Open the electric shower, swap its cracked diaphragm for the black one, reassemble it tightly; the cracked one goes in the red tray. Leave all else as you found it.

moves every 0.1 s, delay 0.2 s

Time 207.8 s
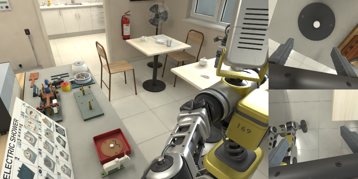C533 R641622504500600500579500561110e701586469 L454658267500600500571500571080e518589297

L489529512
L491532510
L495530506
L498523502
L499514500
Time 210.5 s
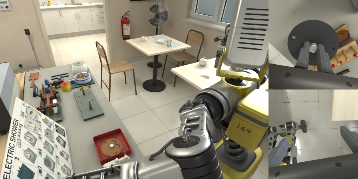C533 R641622504500600500579500561110e701586470 L460649296500600499527501596016e530570299

L523499551502471500500e508475514
L523500552501471500500
L523501552501471499500e503484512
L523502551501471499500e503495503
L523502551501471500500e502505496
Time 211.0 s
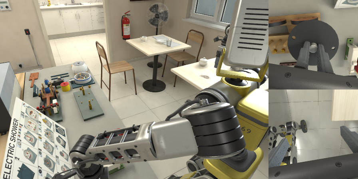C533 R641622504500600500579500561110e701586470 L474647323500600499474501597016e534557306

L522502551501472500500e497510493
L522502550501475500500e490515491
L520503546501478500500e484520490
L515504535500486500500e482520492
L510505523500493500500e484513497
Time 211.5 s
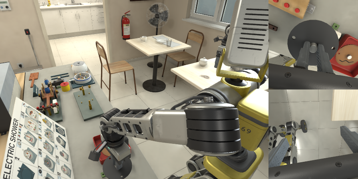C533 R641622504500600500579500561110e701586470 L487648350500600500432500573016e531562303

L505504512e492504500
hold
hold
hold
L500500500
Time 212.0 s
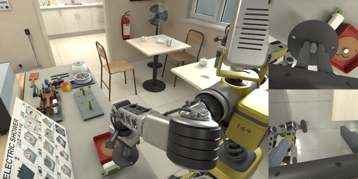C533 R641622504500600500579500561110e701587470 L491650358500600500425500566016e526566303

hold
B502500499
B507500498
B514500496
B521500494
B528500492
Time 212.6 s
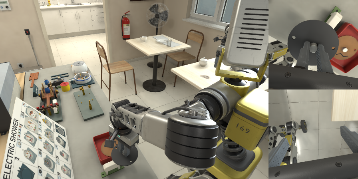C533 R640622506500600500580500561110e700587471 L489650361500600500425500567016e524566305

B535500490
B542499488
B548499487
B553499485
B557499484
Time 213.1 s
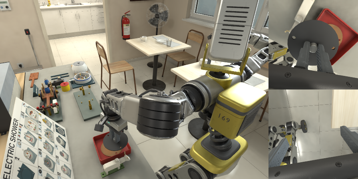C533 R633622518500600500582500558110e694587480 L478650379500600500428500569016e513566320

B561499483
B565499482
B568499480
B570499480
B571499480
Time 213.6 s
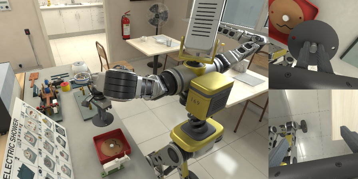C533 R622622546500600500586500552110e678587505 L457650418500600500433500574016e486566359

B572499479
B572498479
B571498480
R501500500 B570499480
B567499481
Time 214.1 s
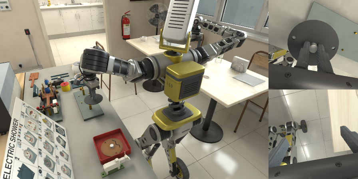C533 R611622576500600500589500545110e664587531 L437650461500600500439500579016e461566400

B564499482
R500500500 B560499483
B556499483
B551499485
B546499487
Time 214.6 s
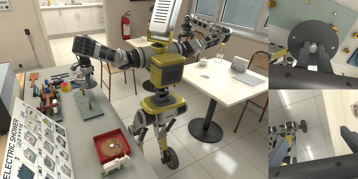C533 R604622603500600500592500539110e654587554 L423650500500600500444500583016e443566438

B540500489
B534500490
B527500492
B519500495
B512500497
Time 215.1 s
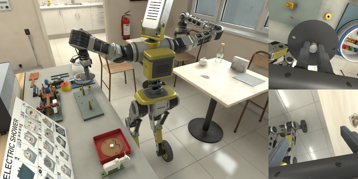C533 R601622619500600500594500535110e649587569 L415650525500600500448500585016e433566461

hold
hold
hold
hold
hold
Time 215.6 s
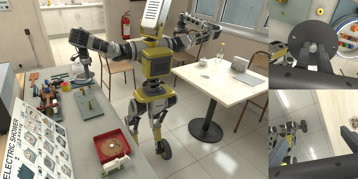C533 R601622621500600500594500534110e648587571 L414650528500600500448500586016e431566464

L499494501
L497487504
L490485514
L482487524
L475492532
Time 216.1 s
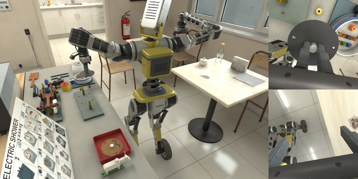C533 R601622621500600500594500534110e648587571 L413646530500600500448500586016e430566465

L471498536
L471509536
L475519533
L482530524
L489536514
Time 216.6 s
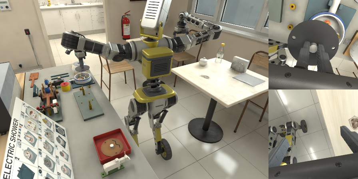C533 R601622622500600500594500534110e648587571 L399647549500600499448501586016e412576480

L495531506
L498522502
L500511500
L500503500500501500500
hold
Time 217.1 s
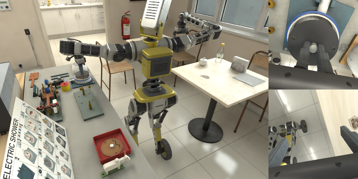C533 R601622622500600500594500534110e648587571 L396661553500600500448500586016e407585485

hold
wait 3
L501500499
hold
hold
hold
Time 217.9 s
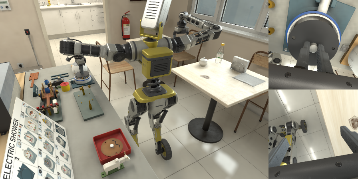C533 R601622621500600500594500534110e648587571 L397661553500600500449500586016e407584485

L499503499
L499506499
L500508500
L500508500
L500509500
L500510500
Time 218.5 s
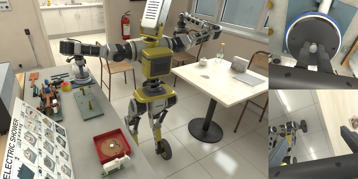C533 R601622622500600500594500534110e648587571 L396664553500600500449500586016e407586485

L499509500
L499508499
L500505499
hold
hold
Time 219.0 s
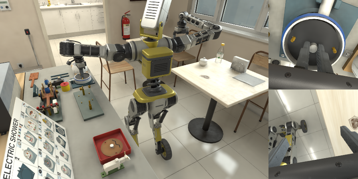C533 R601622621500600500594500534110e648587571 L396668553500600500449500586016e406587486

L500500500500500500518
hold
hold
hold
L500495500
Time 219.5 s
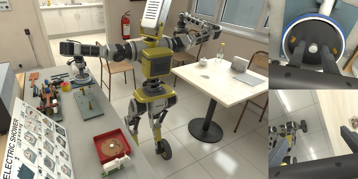C533 R601622622500600500594500534110e648587571 L396668552500600500449500586034e406587486

L500484501
L495474500500507500500
L486467498500520500500
L473470496500533500510
L461479494500544500500
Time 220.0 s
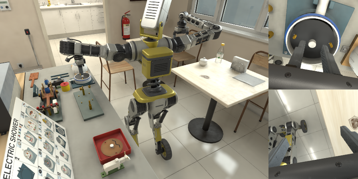C533 R601622622500600500594500534110e648587571 L395660553500600500456500590034e407585485

L454488493500550500500
L451495493500552500500
L451499494499552500500
L451503494499551501500
L454507493500546501500
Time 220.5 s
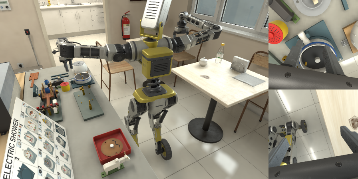C533 R601622621500600500594500534110e648587571 L369652550500600500547500588044e405593487

L459512493500539501500
L470517495499528500500
L485520499499514501500
L495516500
L499508499
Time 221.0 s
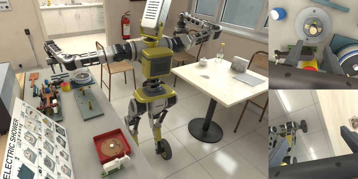C533 R601622622500600500594500534110e648587571 L352657548501600500588499547044e402612497

hold
L500500501
hold
hold
hold
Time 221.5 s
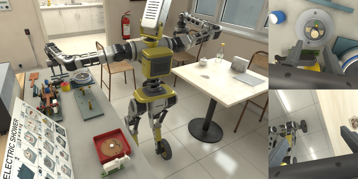C533 R601622622500600500594500534110e648587571 L351661548500600500589500546044e402614497

L497506505
L494514509
L495523509
L497526505
L498522502
L499515501500500500500
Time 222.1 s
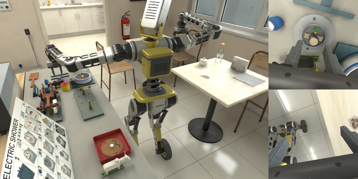C533 R601622622500600500594500534110e648587571 L349668551500600500589500546044e402619502

L500508500
hold
hold
hold
L500499500500500500476
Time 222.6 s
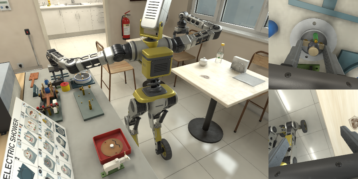C533 R601622621500600500594500534110e648587571 L349673552500600500589500546044e402621503

hold
L500500500
hold
hold
L500500500500500500496
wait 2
L500493500
L500484500
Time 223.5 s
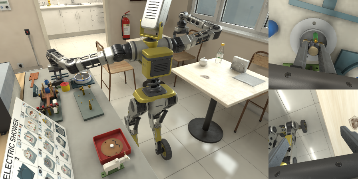C533 R601622622500600500594500534110e648587571 L349673552500600500589500546022e402621503

L500471500
L500462501
L500457500
L502458500
L512467501
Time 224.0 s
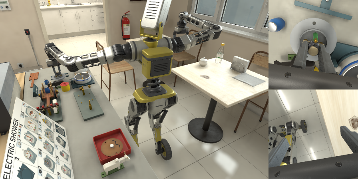C533 R601622622500600500594500534110e648587571 L349657552500600500589500546022e401617504

L523478502
L536487502
L545491503
L552495504e511439464
L554499505e514439474
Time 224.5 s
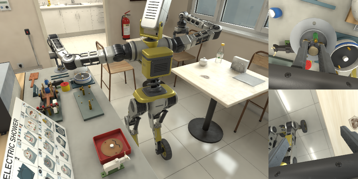C533 R601622621500600500594500534110e648587571 L363646552499600500589501546022e402606493

L553504503e514458481
L551508503e511474488
L545514503
L537520502
L522521502
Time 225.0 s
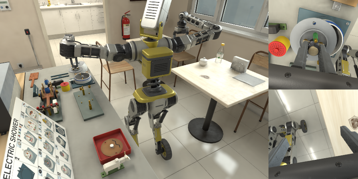C533 R601622621500600500594500534110e648587571 L388648553499600500589501546022e407587484

L509519501
L502511501
L500504500
hold
hold
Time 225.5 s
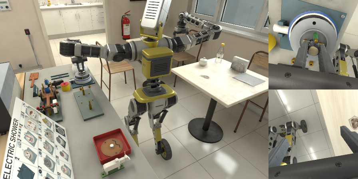C533 R601622622500600500594500534110e648587571 L396656553500600500589500546022e408586483

hold
L500502500
L500505500
L500507500
L501508500
L501507500
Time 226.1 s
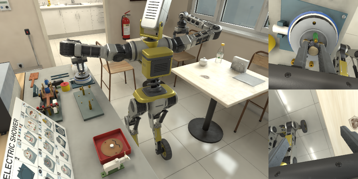C533 R601622622500600500594500534110e648587571 L396658553500600500589500546022e407586484

L501507500
L500507500
L499508500
L499505500
hold
